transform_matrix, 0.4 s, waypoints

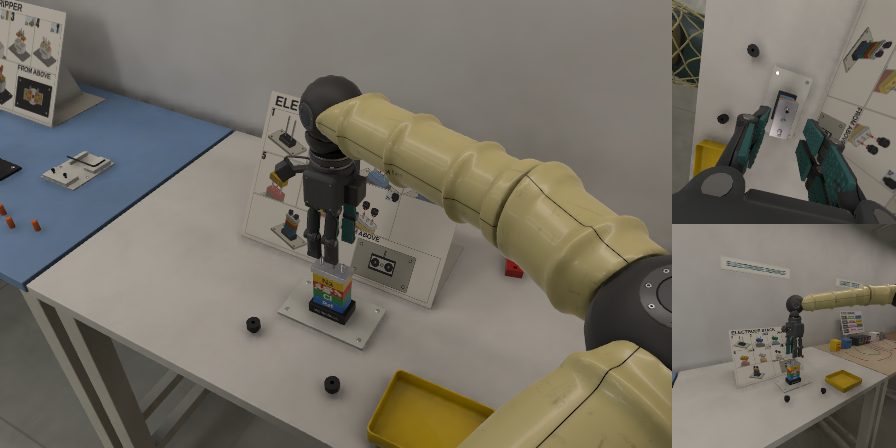R 738 1 174, 0 0 -100, 100 8 0, 45. Base. Camera 200 -351 744, 65 41 -64, 54 -84 1
matrix: -0.082 0.997 -0.002 0.738 0.997 0.082 0.002 0.001 0.002 -0.002 -1.000 0.174; gripper: 0.045
base: 0.000 0.000 0.000

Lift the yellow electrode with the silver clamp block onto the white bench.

matrix: -0.079 0.997 -0.003 0.738 0.997 0.079 0.003 0.001 0.004 -0.002 -1.000 0.104
